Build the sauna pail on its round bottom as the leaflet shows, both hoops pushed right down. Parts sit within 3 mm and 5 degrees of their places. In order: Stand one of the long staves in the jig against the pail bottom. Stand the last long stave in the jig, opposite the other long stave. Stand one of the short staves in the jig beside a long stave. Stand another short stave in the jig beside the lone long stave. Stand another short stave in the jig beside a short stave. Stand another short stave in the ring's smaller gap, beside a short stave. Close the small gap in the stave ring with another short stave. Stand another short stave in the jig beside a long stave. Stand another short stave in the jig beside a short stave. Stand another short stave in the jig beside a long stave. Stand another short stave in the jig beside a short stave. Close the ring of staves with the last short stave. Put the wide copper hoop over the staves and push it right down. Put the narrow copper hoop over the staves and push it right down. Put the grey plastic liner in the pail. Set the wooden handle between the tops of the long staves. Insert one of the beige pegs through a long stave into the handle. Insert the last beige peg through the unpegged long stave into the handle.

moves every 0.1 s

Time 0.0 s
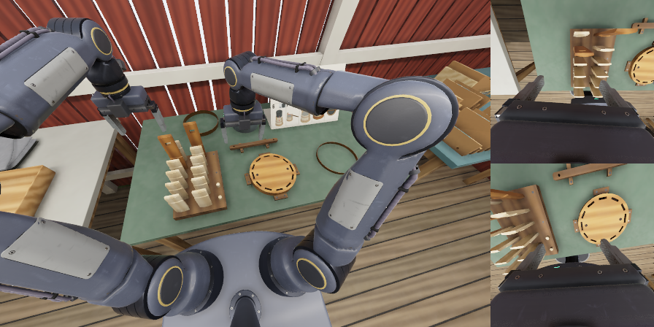C555 R500607352500600500599500513110e553537296 L424590345500600500599500513110e421536266

R501499499 L501499499
B501496501
B505486504
B510472509
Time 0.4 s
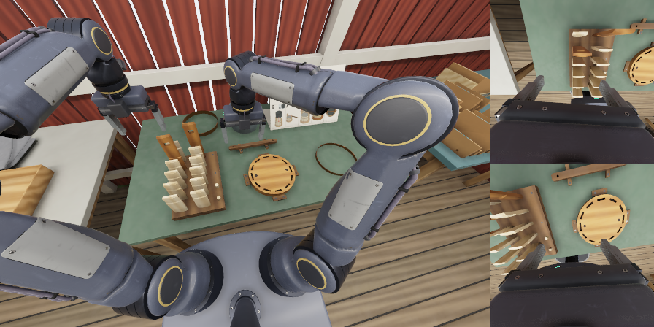C555 R500607352500600500599500513110e553537295 L424590345500600500599500513110e421536266

B514459512
L503499500 B517450515
B518447516
B519445517
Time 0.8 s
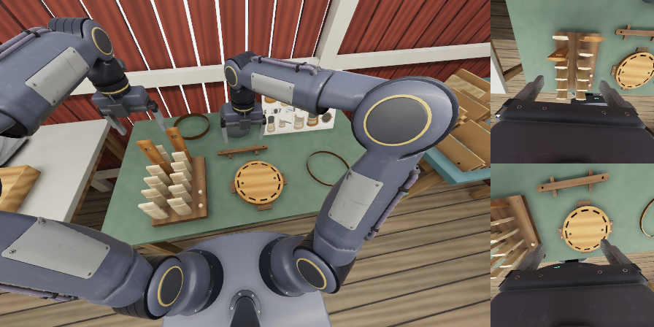C555 R500607352500600500599500513110e553537296 L424590345500600500599500513110e421536267

B518448515
B516454514
B512466510
B508478507
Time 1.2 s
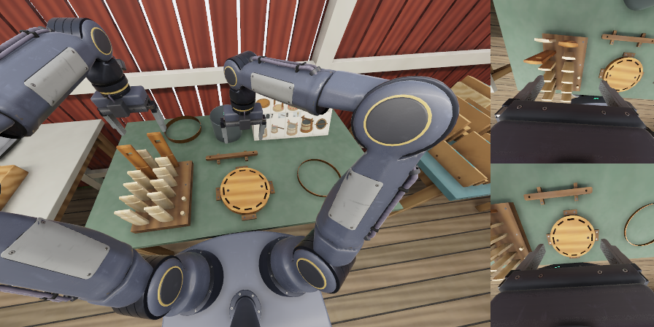C555 R500607352500600500599500513110e551537294 L423590344500600500599500513110e419536265

B503491503
R497499498
hold
hold
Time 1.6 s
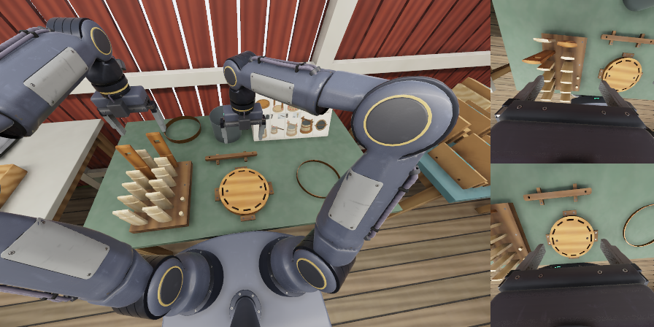C555 R500607352500600500599500513110e553537296 L424590344500600500599500513110e421536266

hold
hold
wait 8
R501500499e499497501 L501500499e500497501
Re499494502 Le500493501
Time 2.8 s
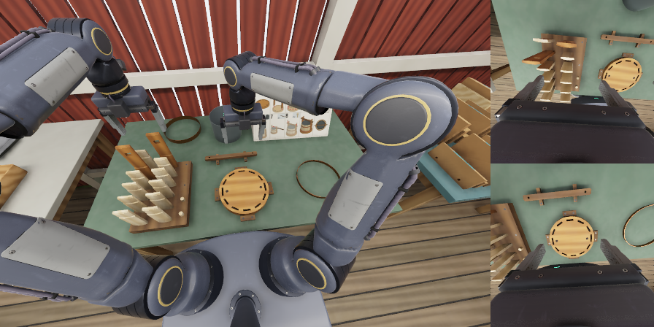C555 R500608352500600500599500513110e553537296 L424591344500600500599500513110e421536266

R500500499e499490503 Le499490501
Re499488504 L500500499e499487501
Re498486504 Le499484501
R501500499e498484504 L501500499e499483501
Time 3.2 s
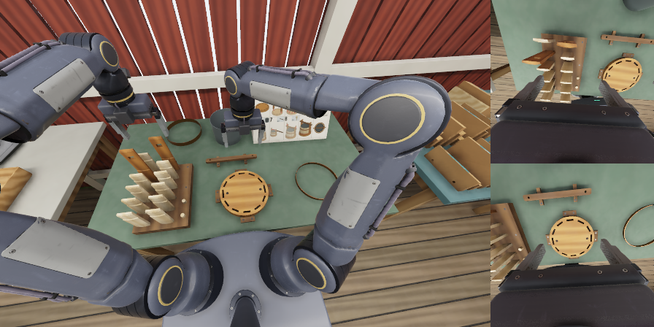C555 R500613352500600500599500513110e553536297 L424596345500600500599500513110e421535266

Re498483505 Le499481502
Re497482506 Le499480502
Re497482506 Le499480503
Re497483506 Le500481503
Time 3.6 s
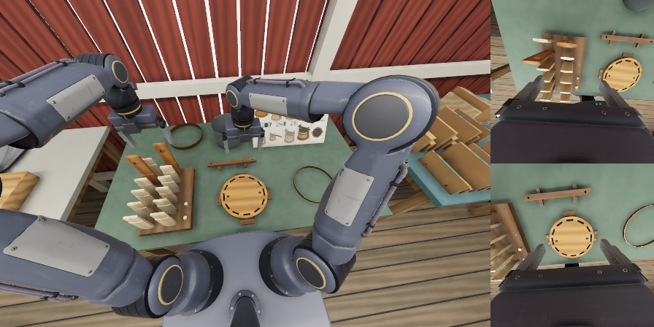C555 R500623352500600500599500513110e552538299 L424605345500600500599500513110e420536267

Re497484506 Le500482504
Re497486506 Le499484504
Re497488505 L501498499e499486504
R501499499e498490504 Le500489503
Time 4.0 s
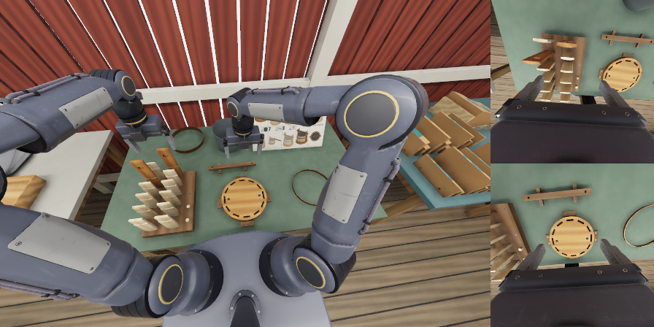C555 R500630352500600500599500513110e550539301 L424613344500600500599500513110e420537268

R501498499e498493503
Re499496502
hold
hold
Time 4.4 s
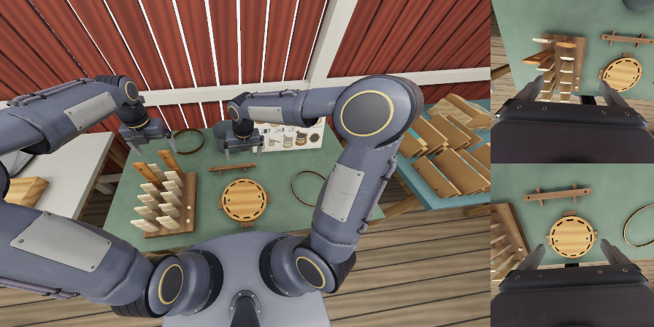C555 R500633352500600500599500513110e550540302 L424615344500600500599500513110e420537269

hold
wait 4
R503499498500500500460 L500499500500499500460
R512499495500500500460 L499502502500491500460
R525499491500500500460 L498505504500482500460
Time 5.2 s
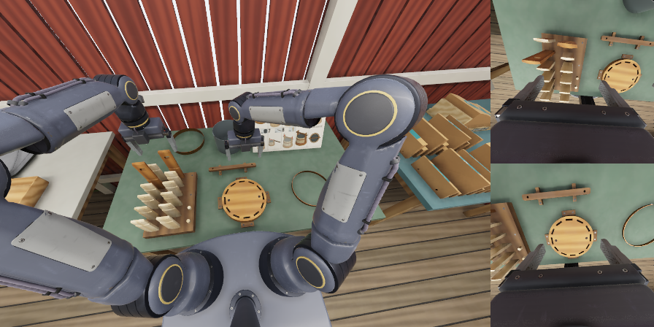C555 R501632351500600500599500513110e551539301 L424615345500600500599500515110e420537269

R541499485500500500460 L497507508500471500500
R552499481500500500460 L496509511500463500500
R557499479500500500466 L495511513500459500460
R560499478 L494513514500456501460
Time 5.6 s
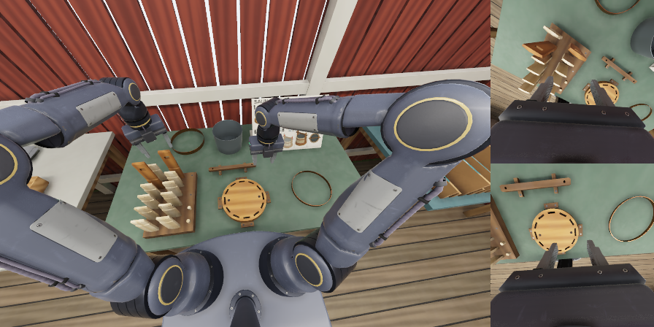C555 R522632344500600500599500513050e564536289 L421620350500600499576500565066e422538275

R559499477 L494512513501456501460
R558499478 L494511513501457500500
R560499478 L494511512501458500500
R559499478 L495511512500461500500
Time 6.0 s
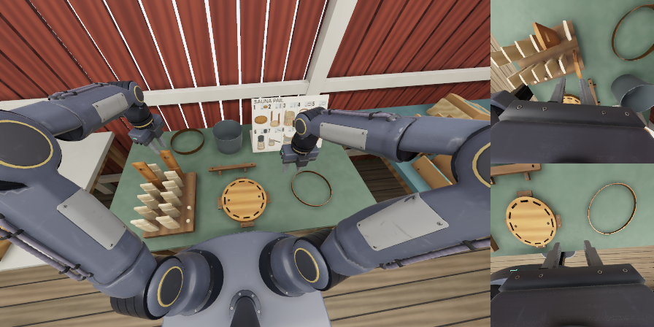C555 R548632334500600500599500513045e575534272 L418626356500600500521500598026e424540282

R556498479 L496508509500470500500
R553498481 L497506505500479500500
R542499484 L498502502501489500500
R529499489
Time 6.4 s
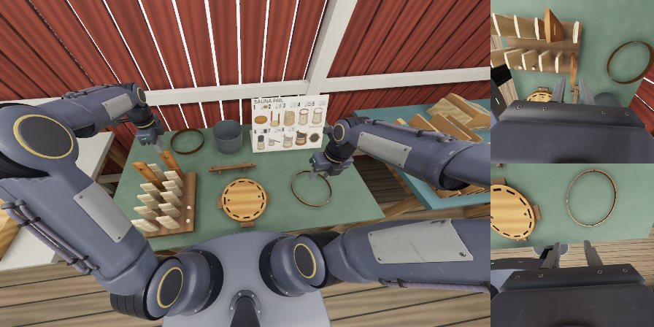C555 R570632326500600500599500513045e578535258 L417628359500600500487500599026e426542287

R515499494
hold
hold
hold
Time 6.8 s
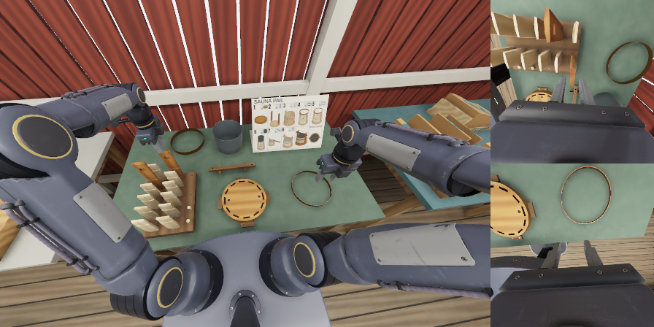C555 R574632325500600500599500513045e578535257 L417628359500600500487500599026e426542286

hold
hold
hold
R501499499 L500499498
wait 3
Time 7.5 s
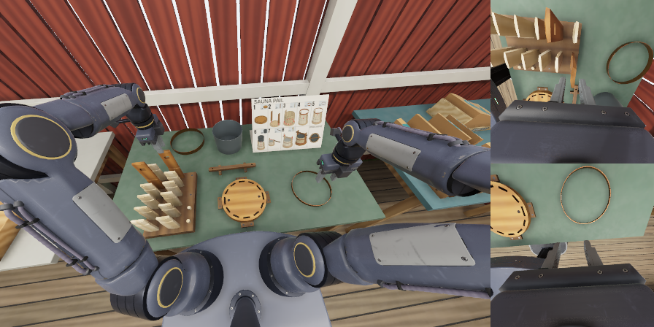C555 R574632325500600500599500513045e578535257 L417628359500600500487500599026e426541286

L500510499
L500520499
L499524499
L499521499500500501474
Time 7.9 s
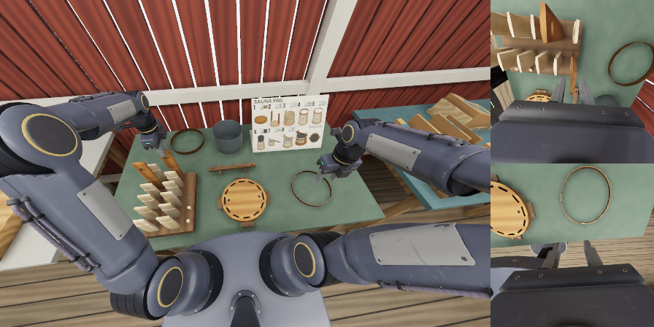C555 R574632325500600500599500513045e578535257 L417634359500600500487500599026e426543289

L500513498
L501504498500500500500
hold
hold
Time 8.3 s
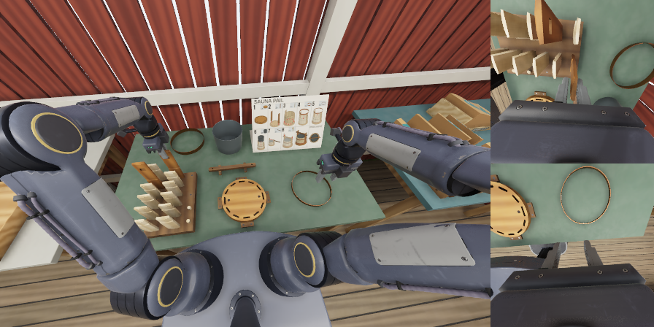C555 R574632325500600500599500513045e578535257 L417639359500600500487500599015e426544290

hold
L500496499
L501484499
L505472499500502500500
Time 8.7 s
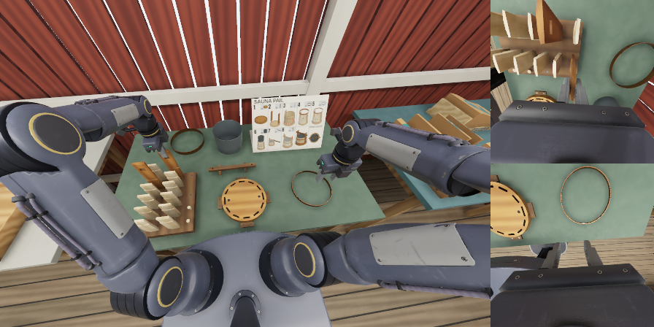C555 R574632325500600500599500513045e578535257 L417636359500600500487500599009e426543289

L524472496500512500500
L544479494500523500500
L559487492500531500500
L567494490500535500500
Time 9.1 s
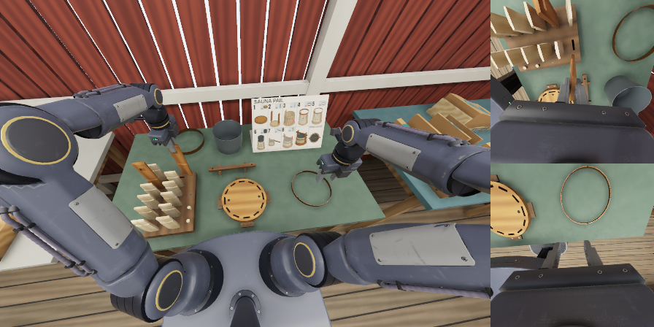C555 R574632325500600500599500513045e578535257 L434627357500600500518500598009e429539284

L567497488500535500500
L566498485500537499500
L558502476500540499500
L549507465500542500500
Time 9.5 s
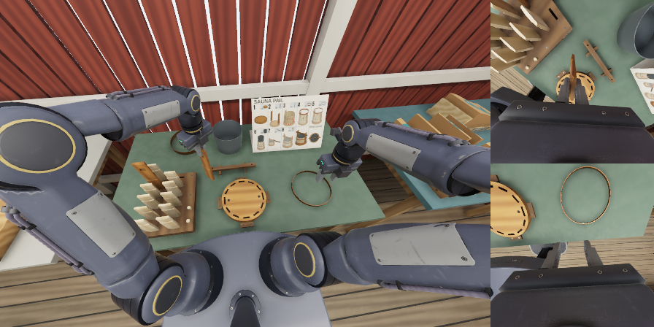C555 R574632325500600500599500513045e578535257 L462627350500600500568500573009e434538283

R499499498 L535511456500543500500
L522512452499541500500
L511511459499531499500
L505509468500522499500
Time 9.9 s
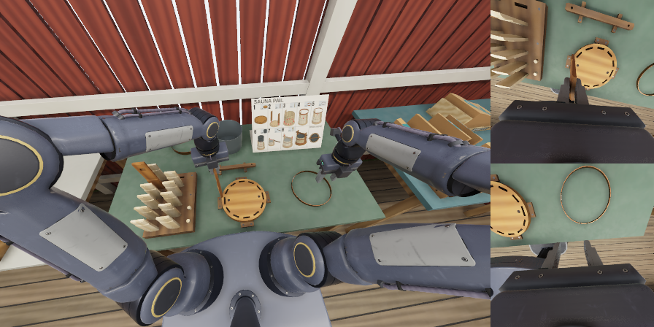C555 R574632325500600500599500513045e578535257 L473631333499600500596501527009e433535276

L501505482500512500500
hold
hold
hold
